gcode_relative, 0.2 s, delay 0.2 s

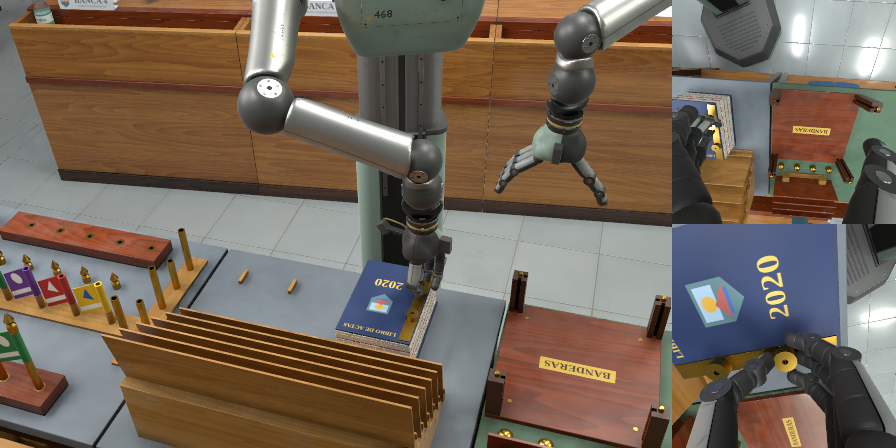R 450 -14 115, 1 1 -100, -87 49 -1, 20, tips 0 -18 145, 23 10 145, 0 19 147, -23 9 145. L 427 225 303, -2 -4 -100, 38 92 -4, 126, tips 0 93 134, 23 -90 136, 0 -91 136, -23 -91 135. Base. Camera 1560 -166 1165, -78 -1 -62, 4 100 -6

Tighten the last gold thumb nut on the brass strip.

T1 G91 G1 X0.4 Y-0.7 Z0.1 A-0.3 B0.0 C-24.0 S5.2
T1 M100 (thumb) 0.0 -1.8 1.0
T1 M100 (middle) 0.0 1.0 1.0
